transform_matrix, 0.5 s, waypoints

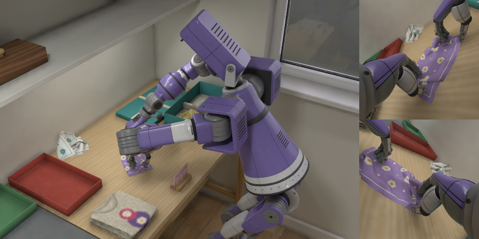R 583 -12 20, 2 3 -100, 63 78 4, 35, tips 15 21 124, 21 72 125, 4 72 125, -13 72 122. L 463 124 22, 3 1 -100, -96 -26 -4, 36, tips 15 -21 124, 21 -73 125, 4 -72 125, -12 -69 122. Base. Camera -444 1368 1281, 41 -73 -55, -87 -49 0
right matrix: -0.778 0.627 0.024 0.583 0.628 0.778 0.029 -0.012 -0.001 0.037 -0.999 0.020; gripper: 0.035; thumb: 0.015 0.021 0.124; index: 0.021 0.072 0.125; middle: 0.004 0.072 0.125; ring: -0.013 0.072 0.122
left matrix: 0.264 -0.964 0.034 0.463 -0.965 -0.264 0.010 0.124 -0.001 -0.036 -0.999 0.022; gripper: 0.036; thumb: 0.015 -0.021 0.124; index: 0.021 -0.073 0.125; middle: 0.004 -0.072 0.125; ring: -0.012 -0.069 0.122
base: 0.000 0.000 0.000

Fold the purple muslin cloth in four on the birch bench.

right matrix: -0.778 0.628 0.024 0.581 0.628 0.777 0.029 -0.014 0.000 0.037 -0.999 0.021; gripper: 0.036; index: 0.020 0.073 0.125; ring: -0.012 0.073 0.121
left matrix: 0.264 -0.964 0.034 0.460 -0.965 -0.264 0.010 0.121 0.000 -0.036 -0.999 0.022; gripper: 0.037; index: 0.021 -0.073 0.126; middle: 0.004 -0.073 0.125; ring: -0.012 -0.073 0.121
